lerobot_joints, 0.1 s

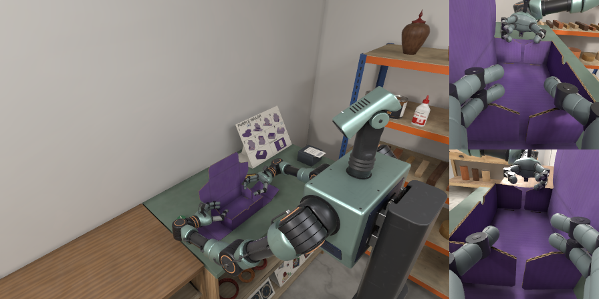R joints 41 10 34 87 -98 -24, 586 -106 84, -4 99 -14, 99 6 13, 53, tips 0 -35 146, 12 36 147, -12 34 147. L joints 33 10 48 90 -95 -8, 579 105 90, 2 -99 -14, -100 -2 2, 41, tips 0 30 145, 12 -29 146, -12 -29 147. Torso joints 754. Base. Camera -194 714 1008, 66 -55 -51, -66 -75 -4
{"right_j1.pos": 41.2, "right_j2.pos": 9.6, "right_j3.pos": 33.7, "right_j4.pos": 87.0, "right_j5.pos": -98.2, "right_j6.pos": -23.9, "right_grip.pos": 42, "right_thumb_x.pos": 0.0, "right_thumb_y.pos": -35.3, "right_thumb_z.pos": 145.8, "right_index_x.pos": 11.5, "right_index_y.pos": 35.7, "right_index_z.pos": 146.8, "right_middle_x.pos": -11.5, "right_middle_y.pos": 34.5, "right_middle_z.pos": 146.7, "left_j1.pos": 33.3, "left_j2.pos": 10.4, "left_j3.pos": 48.1, "left_j4.pos": 90.1, "left_j5.pos": -94.8, "left_j6.pos": -7.9, "left_grip.pos": 33, "left_thumb_x.pos": 0.0, "left_thumb_y.pos": 29.9, "left_thumb_z.pos": 145.1, "left_index_x.pos": 11.5, "left_index_y.pos": -28.7, "left_index_z.pos": 146.1, "left_middle_x.pos": -11.5, "left_middle_y.pos": -28.7, "left_middle_z.pos": 146.5, "t1.pos": 753.8, "forward.pos": 0.0, "left.pos": 0.0, "turn_left.pos": 0.0}

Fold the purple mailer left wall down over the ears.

{"right_j1.pos": 41.8, "right_j2.pos": 9.6, "right_j3.pos": 31.8, "right_j4.pos": 86.4, "right_j5.pos": -98.1, "right_j6.pos": -25.3, "right_grip.pos": 44, "right_thumb_x.pos": 0.0, "right_thumb_y.pos": -36.7, "right_thumb_z.pos": 146.0, "right_index_x.pos": 11.5, "right_index_y.pos": 35.6, "right_index_z.pos": 146.1, "right_middle_x.pos": -11.5, "right_middle_y.pos": 35.0, "right_middle_z.pos": 147.1, "left_j1.pos": 33.9, "left_j2.pos": 10.2, "left_j3.pos": 46.4, "left_j4.pos": 89.8, "left_j5.pos": -94.8, "left_j6.pos": -8.1, "left_grip.pos": 34, "left_thumb_x.pos": 0.0, "left_thumb_y.pos": 30.2, "left_thumb_z.pos": 145.2, "left_index_x.pos": 11.5, "left_index_y.pos": -28.9, "left_index_z.pos": 146.1, "left_middle_x.pos": -11.5, "left_middle_y.pos": -29.9, "left_middle_z.pos": 146.7, "t1.pos": 753.2, "forward.pos": 0.1, "left.pos": -0.1, "turn_left.pos": 0.0}
